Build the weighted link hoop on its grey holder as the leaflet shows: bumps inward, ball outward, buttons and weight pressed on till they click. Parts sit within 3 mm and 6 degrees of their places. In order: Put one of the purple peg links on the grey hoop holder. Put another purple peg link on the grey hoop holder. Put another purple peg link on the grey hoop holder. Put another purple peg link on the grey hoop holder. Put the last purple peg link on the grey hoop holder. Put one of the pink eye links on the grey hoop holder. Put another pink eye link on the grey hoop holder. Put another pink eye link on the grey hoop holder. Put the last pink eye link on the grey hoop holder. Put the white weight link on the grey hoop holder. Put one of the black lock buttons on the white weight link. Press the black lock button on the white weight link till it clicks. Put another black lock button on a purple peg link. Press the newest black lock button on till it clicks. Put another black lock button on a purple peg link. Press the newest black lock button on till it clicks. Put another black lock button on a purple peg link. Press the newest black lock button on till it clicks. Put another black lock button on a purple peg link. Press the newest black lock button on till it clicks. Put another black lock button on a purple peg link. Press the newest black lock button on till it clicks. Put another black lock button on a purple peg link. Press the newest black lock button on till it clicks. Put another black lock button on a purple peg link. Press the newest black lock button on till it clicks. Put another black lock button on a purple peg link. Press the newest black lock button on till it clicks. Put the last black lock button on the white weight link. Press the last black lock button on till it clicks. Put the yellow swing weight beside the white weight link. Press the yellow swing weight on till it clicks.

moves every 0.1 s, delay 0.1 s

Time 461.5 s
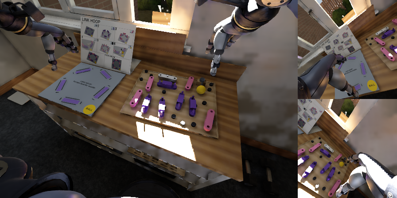C550 R549552335500600500523500597096t515488623i521606624m504606625r487607622l472604602e614525276 L425561353500600500477500403096t515512623i521394624m504394625r487393622l472396602e373561285 E513550

hold
B500500496
B500500484
B500500467
R502500499 L502500500 B500500452
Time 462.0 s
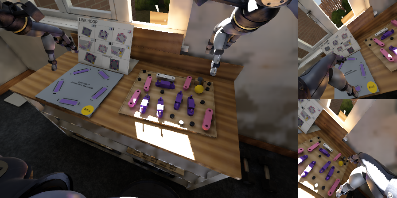C550 R549552335500600500523500597096t515488623i521606624m504606625r487607622l472604602e614525276 L425561353500600500477500403096t515512623i521394624m504394625r487393622l472396602e373561285 E513550

R503500499 L503499500 B500500441
L503499500 B500500433
B500500429
L500500500 B500500429
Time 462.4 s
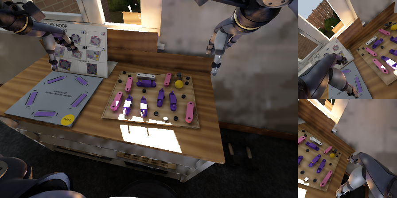C550 R549552335500600500523500597096t515488623i521606624m504606625r487607622l472604602e612525279 L425561353500600500477500403096t515512623i521394624m504394625r487393622l472396602e371561282 E513550

B500500433
B500500441
B500500452
B500500466
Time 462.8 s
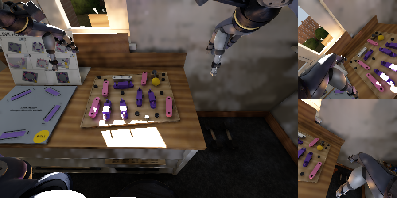C550 R549552335500600500523500597096t515488623i521606624m504606625r487607622l472604602e613525278 L425561353500600500477500403096t515512623i521394624m504394625r487393622l472396602e372561283 E513550

B500500483
L498500499
R498500501 L497500499
hold
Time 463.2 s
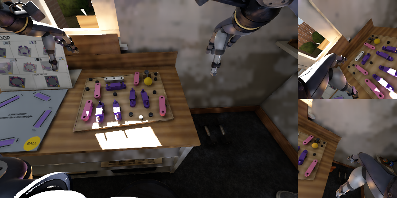C550 R549552335500600500523500597096t515488623i521606624m504606625r487607622l472604602e614525276 L425561353500600500478500403096t515512623i521394624m504394625r487393622l472396602e373561286 E513550

hold
hold
E503500
E521497
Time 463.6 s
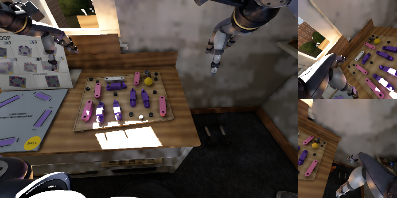C550 R549552335500600500523500597096t515488623i521606624m504606625r487607622l472604602e614525276 L425561353500600500477500403096t515512623i521394624m504394625r487393622l472396602e373561285 E513550

E551492
E585487
E612484
E623482
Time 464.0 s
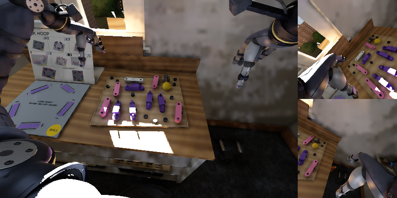C548 R571553321500600500544500590096t515488623i521606624m504606625r487607622l472604602e621526249 L454562366500600500456500410096t515512623i521394624m504394625r487393622l472396602e388562312 E526548

E616483
E591487
E556492
hold
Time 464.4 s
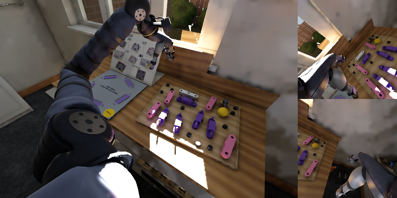C544 R604554278500600500580500560096t515488623i521606624m504606625r487607622l472604602e616527191 L520563371500600500420500440096t515512623i521394624m504394625r487393622l472396602e437563352 E552544

hold
hold
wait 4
Lr500502501
Li501500500m501500500r500525500l501510505
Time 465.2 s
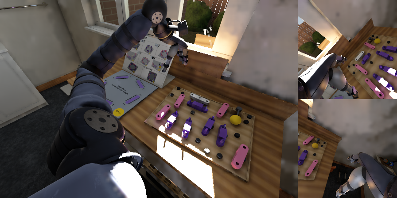C543 R607554272500600500583500556096t515488623i521606624m504606625r487607622l472604602e614527184 L529563370500600500417500444096t515512623i521394624m504394625r488393622l472396602e444563356 E556543

Li502500500m502500500r501555484l504540505
Li502500500r502558458l507562483
Lr502535447l506549456
Ll503521458
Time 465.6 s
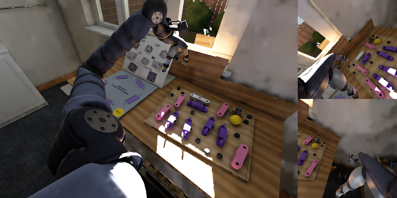C543 R607554272500600500583500556096t515488623i521606624m504606625r487607622l472604602e614527184 L529563370500600500417500444096t515512623i523395624m506394625r489450603l476440605e444563356 E556543

Lr501501486l500501479
Lr500500497l500500494
Lr500500499
L501501499500501500500l501500498
L504503497500503501500l501500498
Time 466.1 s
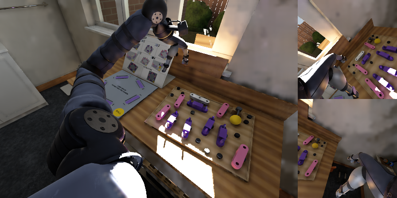C543 R607554272500600500583500556096t515488623i521606624m504606625r487607622l472604602e614527184 L529563370500600500417500444096t515512623i523394624m506394625r490460567l479462563e444563356 E556543

L507505495501506501500e503499501
L510508493501509501500l500500498e499495500
L512511490501512502500e501496501
L515514487501514502500e502496501
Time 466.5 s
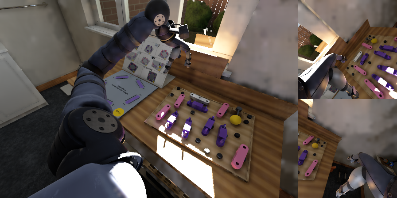C543 R607554272500600500583500556096t515488623i521606624m504606625r487607622l472604602e614527184 L532566367498600501412499453096t515512623i523394624m506394625r490460566l479462560e445563356 E556543

L517517485501516502500e504497502
L518519483500518502500l500499500e504494502
L517521481500519502500e504496502
L517522480500519501500e501493501
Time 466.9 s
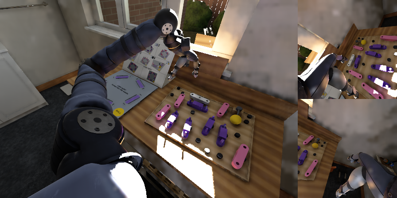C543 R607554272500600500583500556096t515488623i521606624m504606625r487607622l472604602e614527184 L539573361495600503403496477096t515512623i523394624m506394625r490460566l479461560e447560357 E556543

L515525479500519501500e501493501
L513525479499519500500e502493501
L512526479498519500500e502493502
L510525480498518499500e502494501
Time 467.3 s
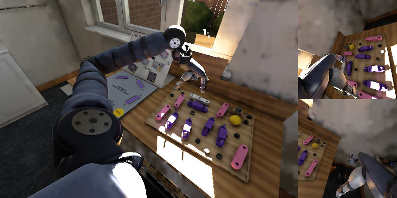C543 R607554272500600500583500555096t515488623i521606624m504606625r487607622l472604602e614528184 L545584352494600504400494505096t515512623i523394624m506394625r490460566l478461560e449558358 E556543

L508524481498516499500e501496501
L505523482498514499500e501494501
L504522484498512498500e500492501
L502519486498511498500e499493501
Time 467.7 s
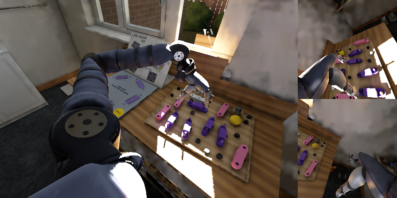C543 R607554272500600500583500555096t515488623i521606624m504606625r487607622l472604602e614527184 L548594344496600503404495528096t515512623i523394624m506394625r490460566l478461560e450555358 E556543

L501517488499509498500e500496500
L500515491499507498500e500496501
L500512492498506498500e500497500
L500509494499504499500e500498501
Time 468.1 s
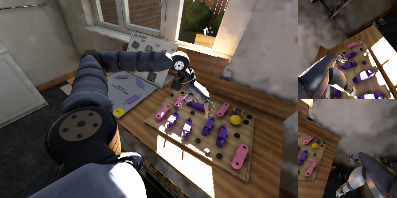C543 R607554272500600500583500556096t515488623i521606624m504606625r487607622l472604602e614527184 L549601339498600501408498539096t515512623i523394624m506394625r490460566l478461560e450554358 E556543

L500507496499503499500e500500500
Le500499501
hold
hold
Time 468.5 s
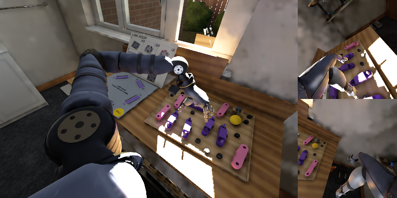C543 R607554272500600500583500555096t515488623i521606624m504606625r487607622l472604602e614527184 L549604338500600500410500543096t515512623i523394624m506394625r490460566l478461560e450553358 E556543

hold
L500508500t500495501i500508501m500505500
L500518499t500488501i500515501m500512500
L500530499t500488501i501514500m500512500
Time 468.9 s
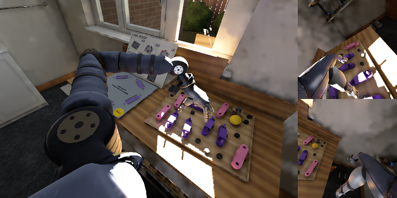C543 R607554272500600500583500555096t515488623i521606624m504606625r487607622l472604602e614527184 L549605338500600500410500543096t515511623i523397625m506395625r490460566l478461560e450553358 E556543

L500537500t500487500i501511500m500512500
L500533500501500500500t500495500i500505500m500506500
L499522500t500495500i500503500m500505500
L499510500t500496500i500502500m500501500
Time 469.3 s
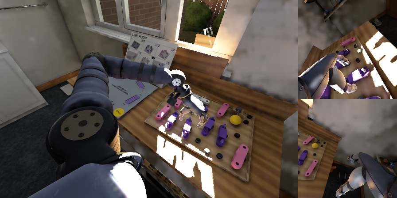C543 R607554272500600500583500556096t515488623i521606624m504606625r487607622l472604602e614527184 L549619337500600500410500543069t515496624i524414625m506410625r490460566l478461560e451557358 E556543

Lt500485500i499507500m500506500r500500498l500500498
Lt500496500i500502500m500502500r500500499l500500499
Lt500502500i500498500m500502500
Lr500500501l501500501
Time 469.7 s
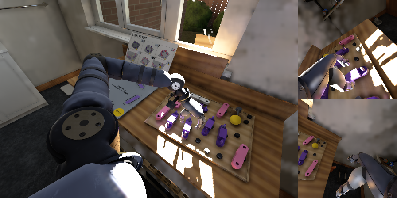C543 R607554272500600500583500556096t515488623i521606624m504606625r487607622l472604602e614527184 L549621338500600500410500543054t515486625i523418625m506415625r490460565l478461559e451557358 E556543

hold
hold
L501509500t500496500i500504500m500504500
L501518501t500495500i500505500m500505500
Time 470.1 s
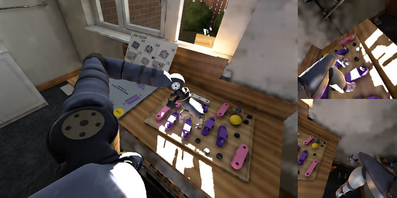C543 R607554272500600500583500556096t515488623i521606624m504606625r487607622l472604602e614527184 L549621338500600500410500543062t515491625i524415625m506415625r490460566l479461560e451557358 E556543

L501519501499500500500t500495500i500505500m500505500
L501514500t500496500i500505500m500505500
L500508499t500496500i500505500m501505500
Lt500496500i500505500m501505500
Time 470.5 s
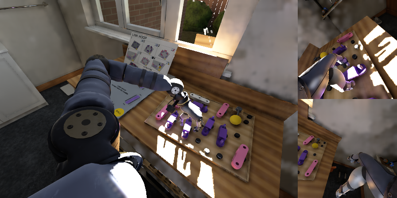C543 R607554272500600500583500556096t515488623i521606624m504606625r487607622l472604602e614527184 L549628338500600500410500543049t515485625i524422625m506422625r490460566l479461560e453559359 E556543

L500501500t500496500i500505500m500505500
Lt500496500i500505500m500505500
Lt500496500i500505500m500505500
Lt500496500i500505500m500505500
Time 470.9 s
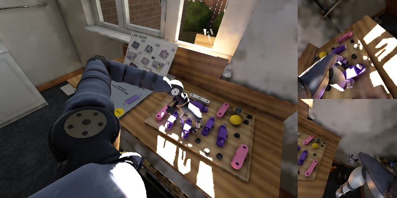C543 R607554272500600500583500556096t515488623i521606624m504606625r487607622l472604602e614527184 L549629338500600500410500543037t515481625i524428625m506428625r490460566l479461560e453560359 E556543

Lt500495500i500505500m500505500
Lt500499500i500501500m500501500
Lt500493499i500503499m500502499r500500499l500500499
Lt501488497i499505498m500504498r500500497l500500497
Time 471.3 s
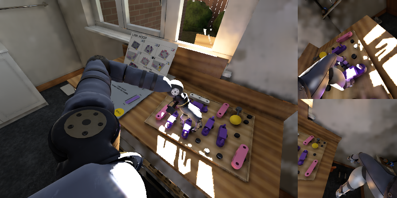C543 R607554272500600500583500556096t515488623i521606624m504606625r487607622l472604602e614527184 L549629338500600500410500543034t515480625i524431626m506431626r490460566l479461559e453560359 E556543

Lt501484496i499507498m500507497
L500499500r500500497l501500497
L500494500i499509498m499507498r500500497
L500486500r500500497l501499498
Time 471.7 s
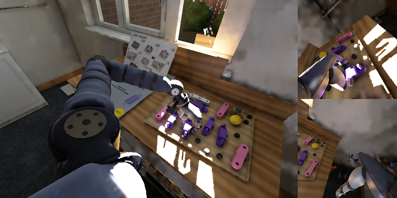C543 R607554272500600500583500556096t515488623i521606624m504606625r487607622l472604602e614527184 L549628338500600500410500543031t515478624i524431625m506432625r490460562l479461556e453559359 E556543

L499475499r500500497l500500498
L500469499
L500477500r500499497l500500498
hold
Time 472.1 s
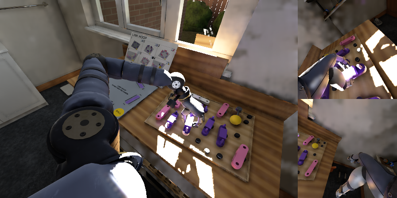C543 R607554272500600500583500556096t515488623i521606624m504606625r487607622l472604602e614527184 L549619338500600500410500543031t515478624i524431625m506433625r490460559l479460554e451557358 E556543

hold
Lr500499499l500499499
hold
hold
L493492503500497500500m501506498r499499499l500499499
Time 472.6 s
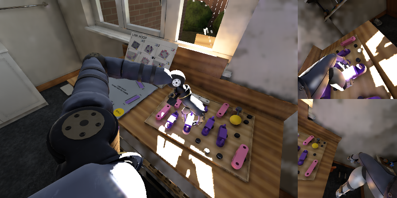C543 R607554272500600500583500556096t515488623i521606624m504606625r487607622l472604602e614527184 L549618338500600500410500543031t515478624i524431625m506433625r490459557l478459552e451557358 E556543

L483485508499493499500
L465486516499487498500
L449493522499482498500
L440497525499479499500
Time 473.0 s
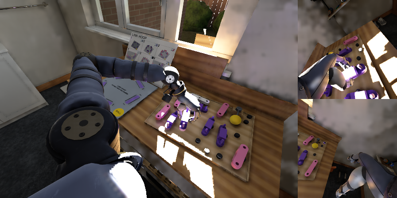C543 R607554272500600500583500556096t515488623i521606624m504606625r487607622l472604602e614527184 L541614341501600499406502534031t515478624i524431625m507432625r490458556l478458551e440555355 E556543

L439499526499478499500e439492458
L441500526500478499500e446496455
L442500526500478499500
L441500525499478499500
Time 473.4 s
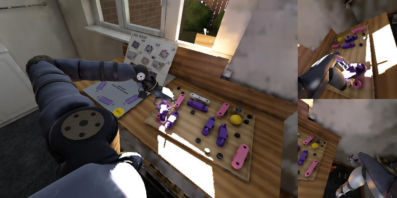C543 R607554272500600500583500556096t515488623i521606624m504606625r487607622l472604602e614527184 L516613353504600499400504502031t515478624i524431625m507432625r490458556l478458551e415552337 E556543

L439501525499478499500
L440500526500478499500
L441500526501478499500e478498456
L440500526501479499500e482501458
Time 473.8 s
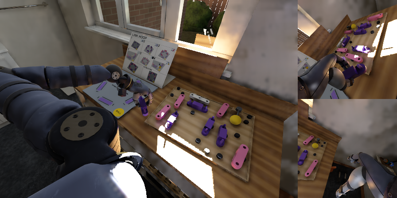C543 R607554272500600500583500556096t515488623i521606624m504606625r487607622l472604602e614527184 L491613364507600500405507470031t515478624i524431625m507432625r490458556l478458551e399549317 E556543

L440499526500479499500e487501464
L440500526500478499500
L441499526501478499500t502485497r500499500
L441500525501478499500
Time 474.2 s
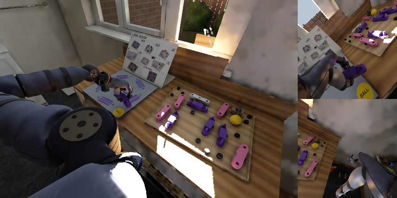C543 R607554272500600500583500556096t515488623i521606624m504606625r487607622l472604602e614527184 L463613377509600503422509438031t515478624i524431625m507432625r490458556l478458551e392549298 E556543

L442502525501478499500
L447512523501480499500
L455522520501484499500
L472527512502490499500
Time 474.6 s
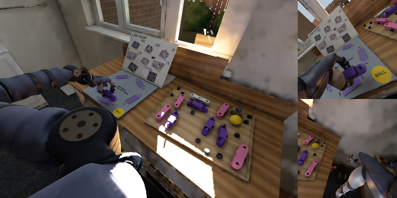C543 R607554272500600500583500556096t515488623i521606624m504606625r487607622l472604602e614527184 L439616387509599507445511418031t515478624i524431625m507433625r490457556l478458551e391551294 E556543

L489525505
L499515501501499500500
hold
hold
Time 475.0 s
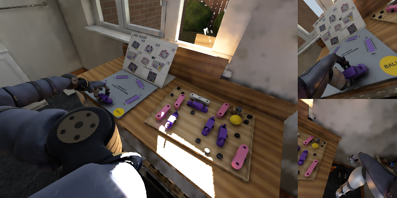C543 R607554272500600500583500556096t515488623i521606624m504606625r487607622l472604602e614527184 L434625390510599509450513414031t515478624i524431625m507433625r490457556l478458551e392554294 E556543

hold
hold
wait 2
L500502500
L500504501501499499500
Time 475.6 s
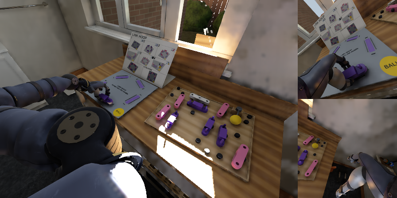C543 R607554272500600500583500556096t515488623i521606624m504606625r487607622l472604602e614527184 L434625390510599509450513414031t515478624i524431625m507433625r490457556l478458551e392554295 E556543

L500505501
L499504500
L499502500
L498501500
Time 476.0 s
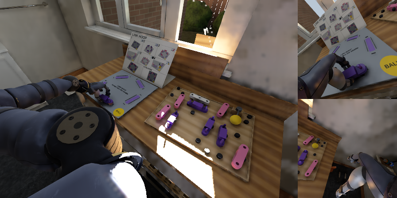C543 R607554272500600500583500556096t515488623i521606624m504606625r487607622l472604602e614527184 L434627390511599510451514414031t515478624i524431625m507433625r490457556l478458551e392555295 E556543

L497500499499500501500
L497500500498500502500
L499501501496500504500
L500502501494500506500
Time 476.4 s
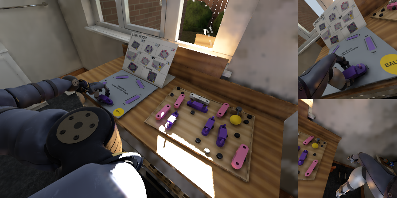C543 R607554272500600500583500556096t515488623i521606624m504606625r487607622l472604602e614527184 L433627390509599509451512414031t515478624i524431625m507432625r490457556l478458551e392555295 E556543

L501502501493500506500e504486516
L501503501494500505500
L501502501
L501500500
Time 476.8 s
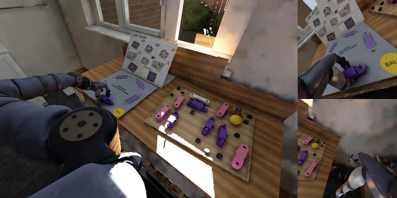C543 R607554272500600500583500556096t515488623i521606624m504606625r487607622l472604602e614527184 L434628390501600500450501413031t516477624i524431625m507432625r490457556l478458551e393549302 E556543

hold
hold
hold
Lt501493499i499505499m500503499
L500498499t500499500i500500501m500501500
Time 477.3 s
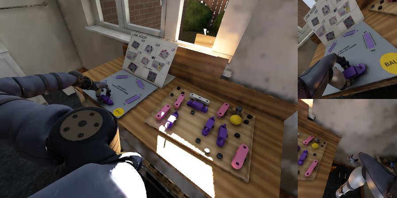C543 R607554272500600500583500556096t515488623i521606624m504606625r487607622l472604602e614527184 L434628391501600500450500413031t516477624i524431625m507432625r490457556l478458551e394549302 E556543

L500497499t500501500i500498500m500499500
L500496500t500502500i500497500m500497500
L500490500t500504500i500497500m500496500
L502483500t500508500i500493500m500491500r500501502l500501501
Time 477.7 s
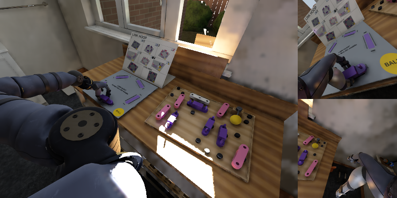C543 R607554272500600500583500556096t515488623i521606624m504606625r487607622l472604602e614527184 L434627390501600500450500413035t516479624i525428626m507430625r490457556l478458551e394549302 E556543

L510475501500499500500t500512500i500487500m500486500r500502504l500500503
L520470504500498501500i499489500r500501503l500501503
L535475508500495501500r500501506l501502505e508480518
L549484511500492500500l501502504e512484528
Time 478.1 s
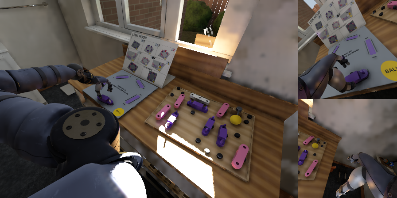C543 R607554272500600500583500556096t515488623i521606624m504606625r487607622l472604602e614527184 L438617391501600500451500413059t515490625i524416626m507416625r490459560l478459554e394543302 E556543

L556489512500490500500r500501505l500500503e515492535
L557491512500487500500r500500502l500500502e516501537
L556491512500485499500r500500502e518510539
L556491512500483499500r500500501l501500501
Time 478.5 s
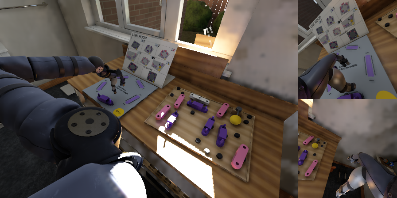C543 R607554272500600500583500555096t515488623i521606624m504606625r487607622l472604602e614527184 L460612396500600500464500407063t515492624i524414626m507415625r490460565l478460558e400540316 E556543

L556490512500480500500l501500501
L556491512500478500500
L556491512501477500500
L554492511500476500500
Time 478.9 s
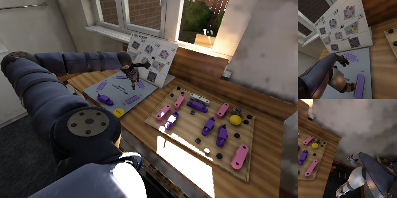C543 R607554272500600500583500555096t515488623i521606624m504606625r487607622l472604602e614527184 L484608401501600500492500400063t515492624i524414626m507415625r490460566l479461559e413546335 E556543

L543493508500480500500
L532496505500485501500
L535500499500488501500
L547504492500489500500
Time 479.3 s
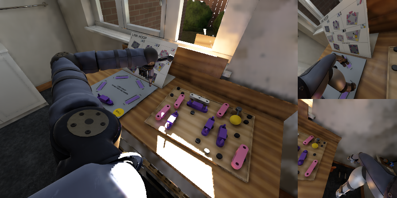C543 R607554272500600500583500555096t515488623i521606624m504606625r487607622l472604602e614527184 L504605404500600500523500403063t515492624i524414626m507415625r490460566l479461559e436555353 E556543

L555507486500487500500
L556508480500485500500
L552509472500483500500e562511513
L545509463500481500500
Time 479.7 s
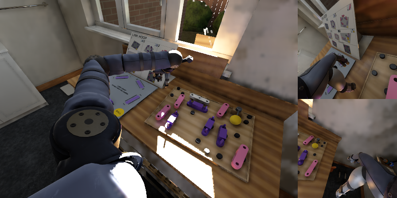C543 R607554272500600500583500555096t515488623i521606624m504606625r487607622l472604602e614527184 L524608399500600500539499408063t515492624i524414626m507415625r490460566l479461559e454560359 E556543

L532508456500481501500
L521510451500482500500e536498501
L509510448500483500500e524477502
Re500501501 L497508444500483500500e518471501
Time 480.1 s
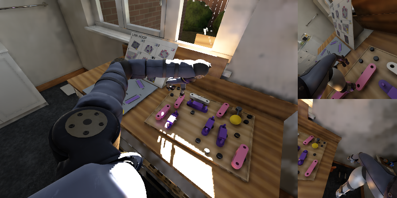C543 R607554272500600500583500556096t515488623i521606624m504606625r487607622l472604602e614527184 L539612378500600500565500424063t515492624i524414626m507415625r490460566l479461559e477559361 E556543

L486511443499484500500e510479501
L480514444498486500500e505489500
L481517457498489500500e503496500
L487518474498494500500e504498500
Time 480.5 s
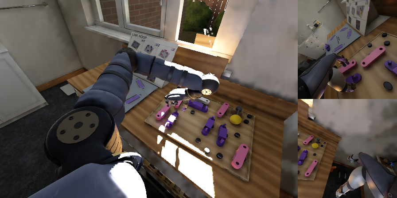C543 R607554272500600500583500556096t515488623i521606624m504606625r487607622l472604602e614527185 L534617355500600501580500440063t515492624i524414626m507415625r490460566l479461559e480553361 E556543

L493514488498497501500e503499500
L498506495e501499500
hold
L499500500
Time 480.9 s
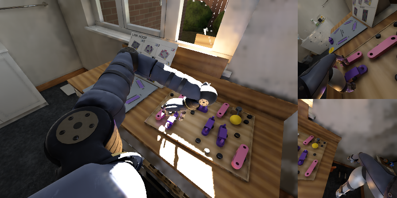C543 R607554272500600500583500555096t515488623i521606624m504606625r487607622l472604602e614527184 L531621350500600500582500443063t515492624i524414626m507415625r490460566l479461559e481553361 E556543

hold
hold
hold
L500510500501500499500t500495500i500503500m500505500e503499501
